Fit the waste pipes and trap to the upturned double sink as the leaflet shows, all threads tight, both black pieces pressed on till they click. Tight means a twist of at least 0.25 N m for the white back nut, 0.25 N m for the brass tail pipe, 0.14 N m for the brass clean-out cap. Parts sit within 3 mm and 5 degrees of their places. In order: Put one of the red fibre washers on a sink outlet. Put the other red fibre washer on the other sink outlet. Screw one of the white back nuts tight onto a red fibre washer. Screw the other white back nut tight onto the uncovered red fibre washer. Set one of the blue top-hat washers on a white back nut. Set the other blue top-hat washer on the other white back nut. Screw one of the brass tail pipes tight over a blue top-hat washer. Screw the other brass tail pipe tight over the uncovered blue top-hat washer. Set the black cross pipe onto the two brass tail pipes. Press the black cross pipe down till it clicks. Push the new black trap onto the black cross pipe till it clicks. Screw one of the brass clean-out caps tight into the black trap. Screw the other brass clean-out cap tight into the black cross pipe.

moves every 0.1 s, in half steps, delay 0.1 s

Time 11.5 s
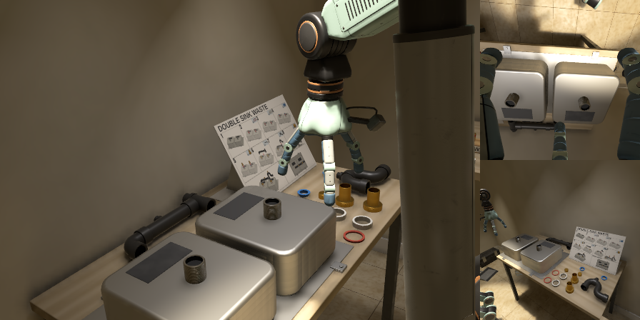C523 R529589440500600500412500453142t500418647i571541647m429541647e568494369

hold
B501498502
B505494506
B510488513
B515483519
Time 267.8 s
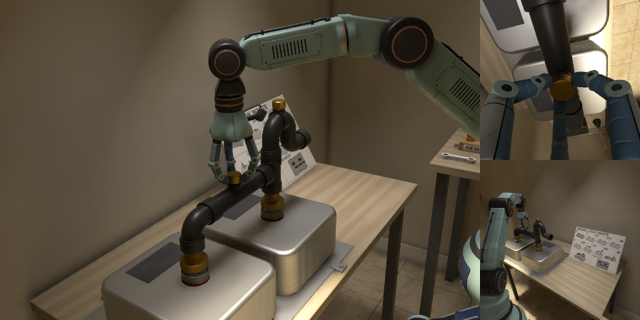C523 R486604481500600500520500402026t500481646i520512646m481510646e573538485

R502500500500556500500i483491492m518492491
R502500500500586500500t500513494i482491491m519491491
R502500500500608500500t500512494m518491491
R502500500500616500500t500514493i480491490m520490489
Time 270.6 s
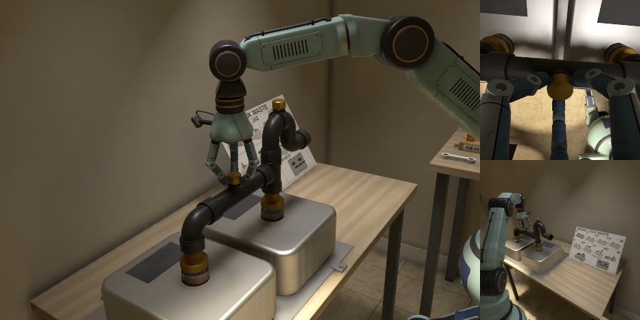C523 R487605480500600500581500559038t500473647i525514646m477512646e573538485

R500500500500394502500i499500500m499502500
R500500500500388502500
R502500500502386500500
R502500500502386500500
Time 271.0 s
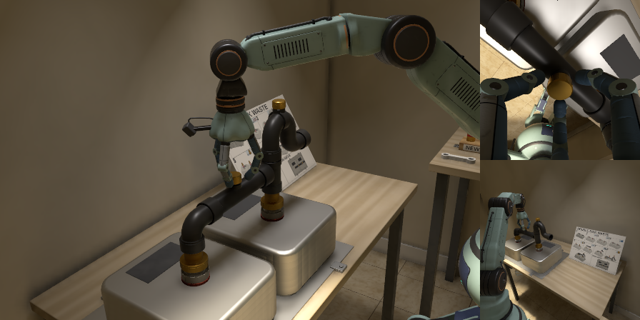C523 R487605481500600500514500599042t500471647i525515647m475515646e574537485

R500500500500386500500
R500500502500384500500
R500500502500384500500
R500500502500386500500
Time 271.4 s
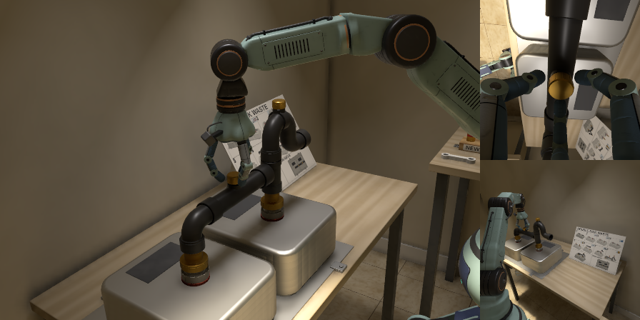C523 R487605481500600500442500581042t500471647i525515647m475515646e574537485

R500500502500386500500
R500500502500384500500
R500500502500386500500
R500500500502384500500
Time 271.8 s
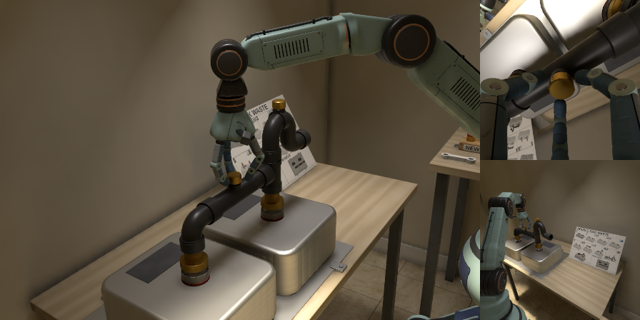C523 R487605481500600500400500497042t500471647i525515647m475515646e574537485

R498500500502386500500
R498500500500386500500
R498502500500386500500
R498500500500384500500
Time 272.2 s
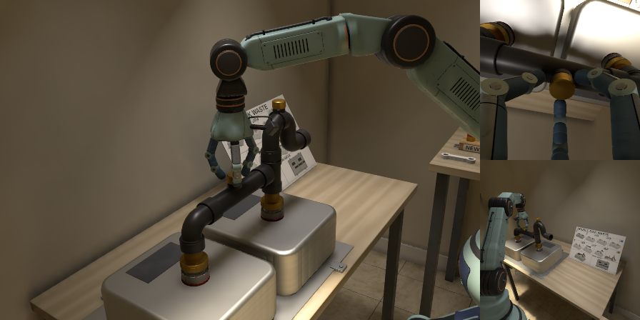C523 R486605481500600500437500422042t500471647i525515647m475515646e573538485

R498500500500388500500t500505500i496497500m504498500
R500500500500400500500
R500500498500418502500t500505500i496497500m504498500
R500500498500444502500t500505500i495498500m504497500
